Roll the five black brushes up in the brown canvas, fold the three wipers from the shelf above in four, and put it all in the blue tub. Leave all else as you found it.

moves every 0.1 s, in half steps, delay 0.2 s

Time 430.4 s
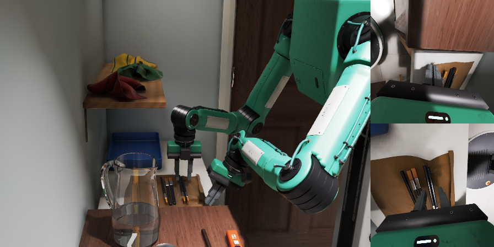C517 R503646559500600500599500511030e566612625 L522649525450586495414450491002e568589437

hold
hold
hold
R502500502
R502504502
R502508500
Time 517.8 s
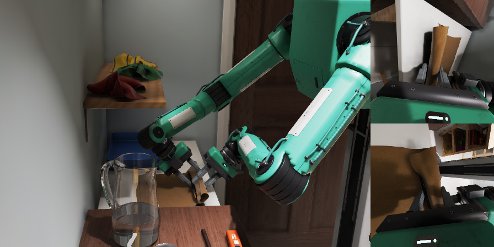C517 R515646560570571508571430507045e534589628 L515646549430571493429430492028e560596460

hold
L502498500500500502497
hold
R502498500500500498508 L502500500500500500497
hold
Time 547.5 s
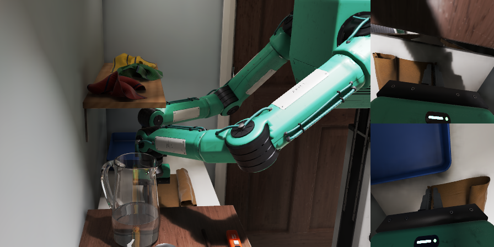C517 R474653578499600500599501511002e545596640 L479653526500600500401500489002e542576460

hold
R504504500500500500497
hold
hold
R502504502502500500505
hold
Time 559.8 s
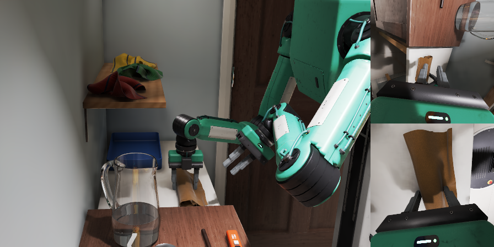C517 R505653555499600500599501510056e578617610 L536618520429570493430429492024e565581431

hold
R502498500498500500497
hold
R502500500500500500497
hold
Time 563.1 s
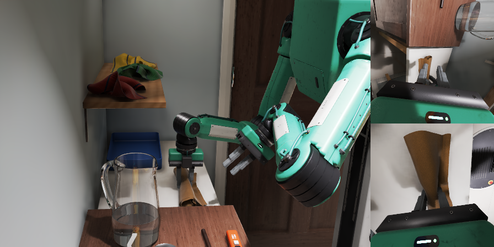C517 R505651555498600500599502511027e578617610 L536618520429571493430429492024e565581431

R500470502498500514500
R500466504498500516500
R497462506497500522500
R495460505497500524497
R497462506497500522500
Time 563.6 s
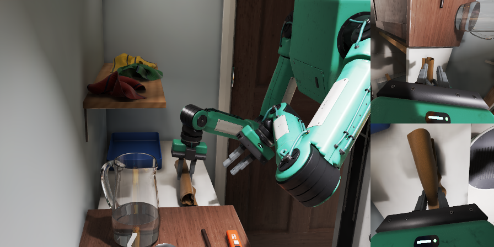C517 R504643556485599498598515510026e581618612 L536618520429570493430429492024e565581431

R495466505498500520500
R498476504498500516500
R500482502499498512500
hold
hold
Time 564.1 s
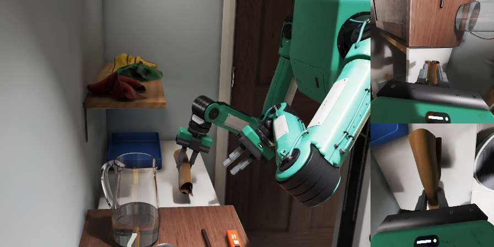C517 R503635557467594496594533510025e584619617 L536618520429570493430429492024e565581431

hold
hold
hold
hold
hold
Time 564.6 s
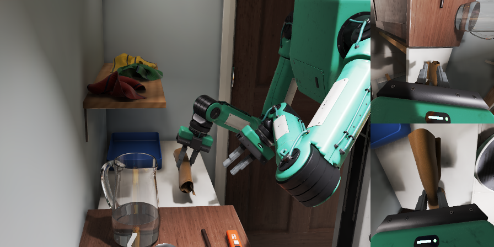C517 R503634557466594496593534511025e584619618 L536618520429570493430429492024e565581431

hold
hold
hold
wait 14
R497494510500500504500
R492490517499500506500
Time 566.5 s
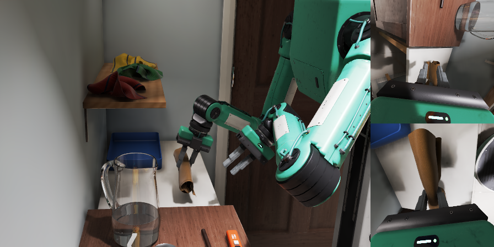C517 R503634557466594496593534511024e584619618 L536618520429570493430429492024e565581431

R487488527499502508500
R482486534499502510500
R477482544498500514500
R472480549498500516500e508498537
R470480553498500516500
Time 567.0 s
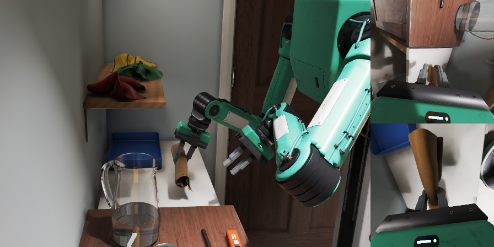C517 R499632563459591496591541510024e584618622 L536618520429571493430429492024e565581431

R468482553498500516500
R466484552498500516500
R466486552498502514500
R464490552499502512500
R462494550499500510500
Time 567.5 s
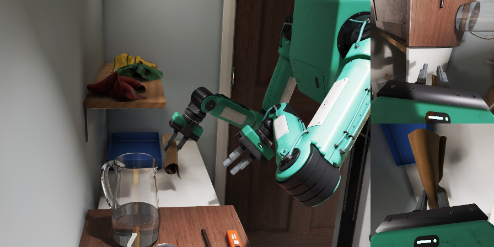C517 R489627578447584494584554509024e586617633 L536618520429570493430429492024e565581431

R462496548499500510500
R460496550499500510500
R460498550499500508500e493492523
R460498550499500508500
R462496548499500510500
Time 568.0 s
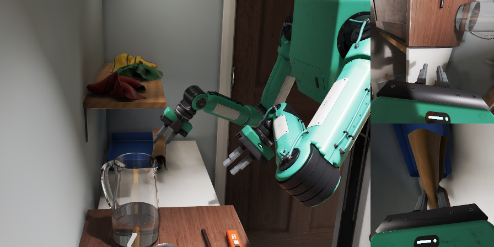C517 R478627592439579494579561508024e585614643 L536618520429570493430429492024e565581431

R460496550501500510500
R460498548501500508500
R460498548499500506500
R460500548
R460500548500500504500
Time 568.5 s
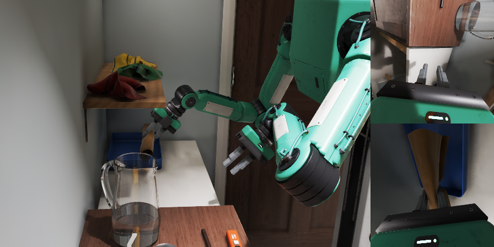C517 R467627605433574493574567508024e583611650 L536618520429570493430429492024e565581431

R458500547
R458500547e475486509
R459500543
R461504544
R459508541
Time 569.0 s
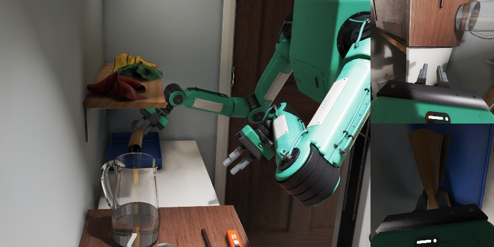C517 R455628618432573493572568507024e577607656 L536618520429570493430429492024e565581431

R461514538500500498500
R466514530
R473514523
R480514514
R487512509500502498500
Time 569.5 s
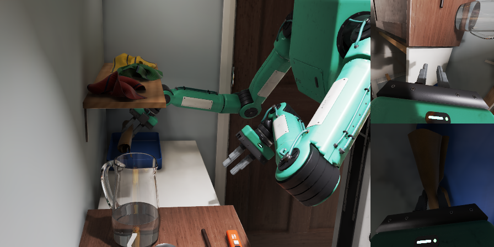C517 R444632628433574493573568508024e570603658 L535618520429571493430429492024e565581431

hold
R500500500500500500500
hold
hold
R502496498
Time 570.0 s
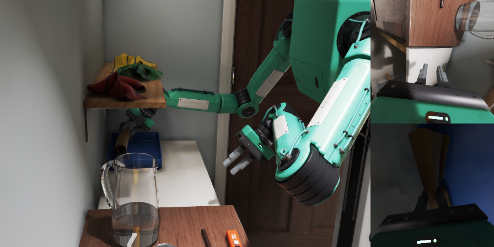C517 R441634630433574493574567507024e567602658 L536618520429571493430429492024e565581431

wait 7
R500506500
R496514500500500498500
R496520498500498496500
R500524498501498494500
R512524501503500490500
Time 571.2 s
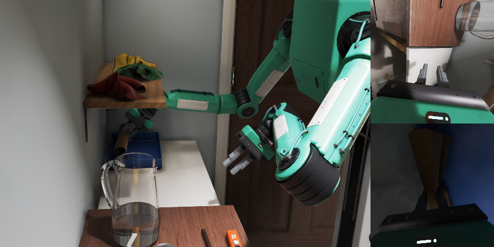C517 R440637630434575493575566508024e567602657 L536618520429570493430429492024e565581431

R522520503503500488500
R530518504502500486500e502504498
R534514502502500484500
R538512502502500482500
R538510504502500480500
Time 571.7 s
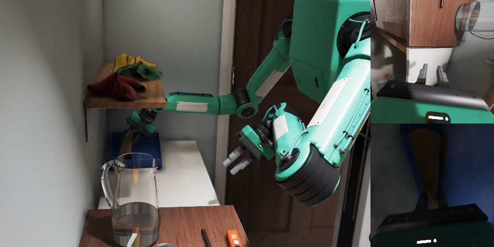C517 R445643630443582494581558509024e566602657 L536618520429571493430429492024e565581431

R538510504503500478500
R540508503503500478500
R540508503503500478500
R538508504503500478500
R530506504500500482500
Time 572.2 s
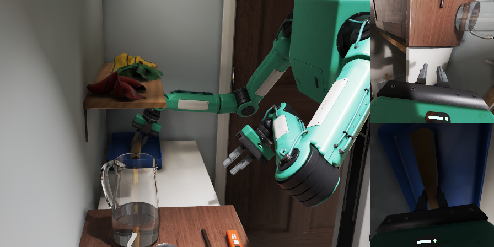C517 R455647631460591496591541510024e567601659 L535618520429571493430429492024e565582431

R522504501501500488497
R512500499501500494496
R506498499500500498508
R502498500500500500497
hold
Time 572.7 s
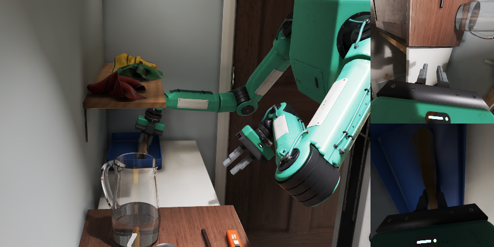C517 R461648632471596497595529510020e566600660 L536618520429570493430429492024e565582431

R500498500500500500497
hold
R502498498500500500497
hold
hold
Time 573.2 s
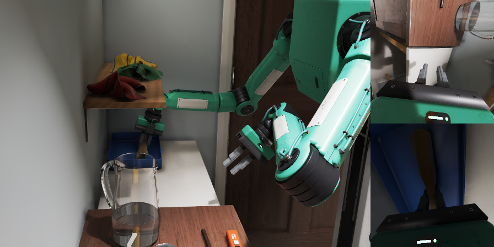C517 R461648632471596497595529511016e566600660 L536618520429570493430429492024e565582431

hold
hold
hold
hold
hold
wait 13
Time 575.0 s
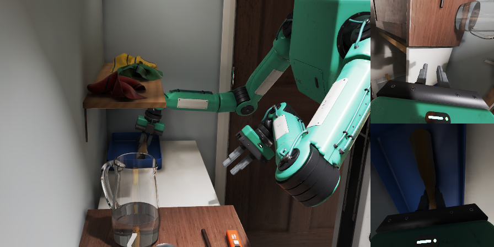C517 R461648632471596497595529511016e566600660 L536618520429570493430429492024e565582431

hold
hold
hold
hold
hold
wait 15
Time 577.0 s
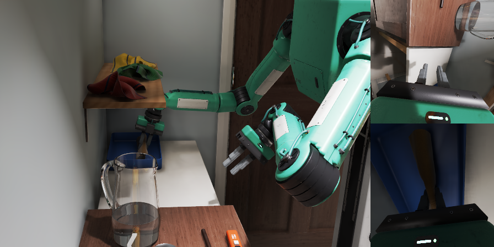C517 R461648632471596497595529511016e566600660 L536618520429570493430429492024e565582431

R504498500500500498500
R510498501501500494500
R514500500501500490500
R516500500502500486500
R518502500502500486500
R518502502502500486500
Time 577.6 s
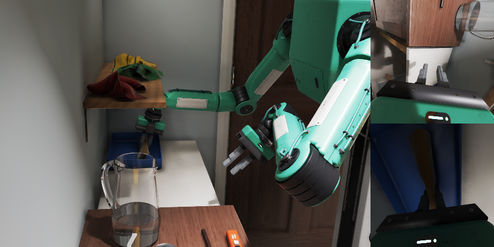C517 R463649632477597497597524511016e565600660 L536618520429570493430429492024e565582431

R500496500500500502500
hold
hold
hold
hold
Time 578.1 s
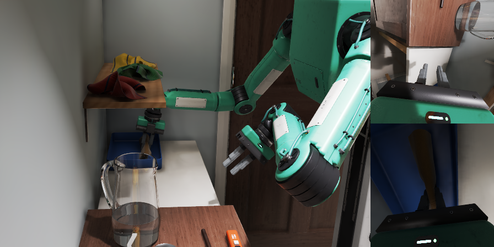C517 R464649632480598498597520511016e564599660 L536618520429570493430429492024e565582431

hold
hold
hold
hold
hold
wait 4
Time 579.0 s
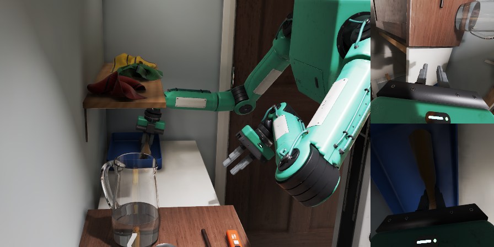C517 R464649632480598498597520511016e564599660 L536618520429570493430429492024e565582431

hold
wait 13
R502498498500500498496
R504498498500500496500
R508498499501500494505
R510498501501500494509
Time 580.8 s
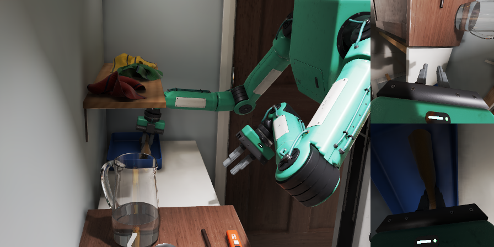C517 R464649632481598498598519511016e564599660 L536618520429570493430429492024e565582431

R508496501501500494500
R506496501500500496516
hold
R504496500500500498505
R502492500500500500500
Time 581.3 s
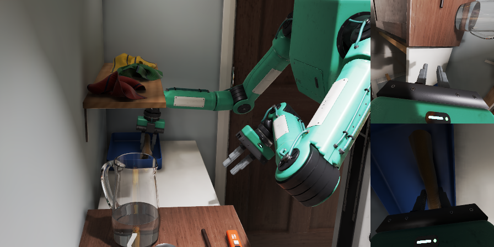C517 R465648632486599498598515511032e562599660 L536618520429570493430429492024e565582431

R500488498500500504500
R502484498499500508500
R502478500499500512503
R502474498500500514500
R503474494500500518500
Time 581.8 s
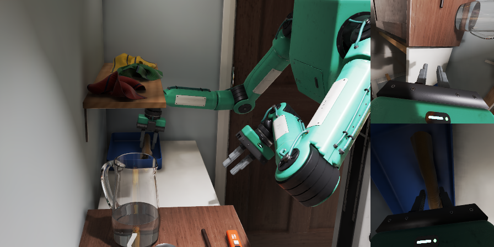C517 R465646632482598498598518511040e563599660 L535618520429571493430429492024e565582431

R505474491497500522500
R508472487497500526500
R508470485496500530500
R508470483496500530500
R508476487497500526500
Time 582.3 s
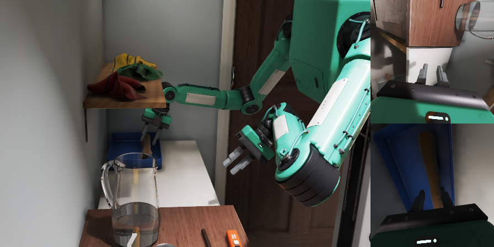C517 R466639630463593496592538510040e572600664 L536618520429571493430429492024e565582431

R507482491498500518500
R505490495499500510500
hold
R500498498
hold
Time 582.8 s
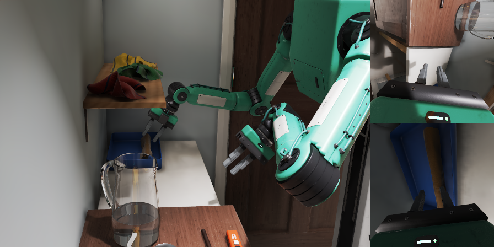C517 R468634627447585494584553509040e581602667 L536618520429570493430429492024e565581431

hold
hold
R511496491 L500496500500500498500
R520492480e507510489 L498494500502498496500
R532488470 L498492498502498496500
R541486461 L496492498503498494500
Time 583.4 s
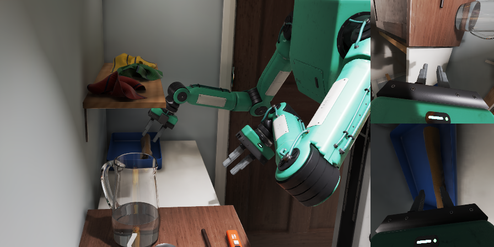C517 R468634627447585494584553509040e581603666 L535618520430571493430430492024e565581431

R550484450 L492490497503496492500
R557482440500500498497 L490486497505494491500
R560480437 L490486499505494489500
R560478435498504496500e514520465 L490486499505494489503
R558478434497506494500e507524457 L488486499505494489500
